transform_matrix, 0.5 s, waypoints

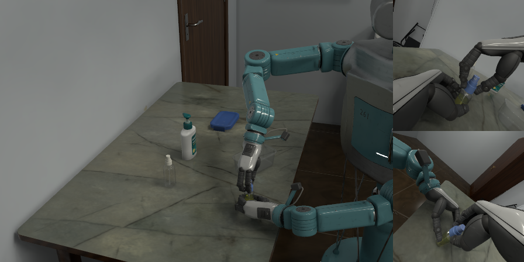R 578 -57 82, 0 1 -100, 83 55 0, 15, tips 11 31 124, 22 61 126, 4 60 125. L 577 -54 37, -28 -91 -31, -96 29 1, 23, tips 16 -29 124, 23 -66 125, 4 -67 125. Camera 1168 910 866, -35 -81 -46, -91 42 -4
right matrix: -0.554 0.832 0.000 0.578 0.832 0.554 0.006 -0.057 0.005 0.003 -1.000 0.082; gripper: 0.015; thumb: 0.011 0.031 0.124; index: 0.022 0.061 0.126; middle: 0.004 0.060 0.125
left matrix: -0.087 -0.956 -0.282 0.577 -0.302 0.295 -0.907 -0.054 0.949 0.007 -0.314 0.037; gripper: 0.023; thumb: 0.016 -0.029 0.124; index: 0.023 -0.066 0.125; middle: 0.004 -0.067 0.125

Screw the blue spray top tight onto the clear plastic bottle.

right matrix: -0.289 0.957 0.001 0.578 0.957 0.289 0.008 -0.058 0.007 0.003 -1.000 0.082; gripper: 0.000; thumb: 0.020 0.062 0.111; index: 0.020 0.039 0.117; middle: 0.004 0.051 0.121
left matrix: -0.089 -0.956 -0.280 0.577 -0.301 0.294 -0.907 -0.054 0.949 0.004 -0.314 0.037; gripper: 0.008; thumb: 0.018 -0.061 0.110; index: 0.020 -0.042 0.115; middle: 0.004 -0.056 0.121
